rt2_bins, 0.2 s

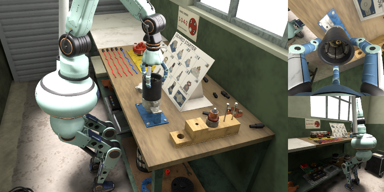R 271 -317 973, -1 -1 -100, 42 -91 0, 83, tips 0 -49 147, 43 24 147, -43 25 146. Base. Camera -45 -1213 1509, 25 80 -55, 96 -29 0

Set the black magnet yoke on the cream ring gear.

0 128 128 128 128 128 128 134 128 128 128 128 128 128 128 128 128 128 128 128
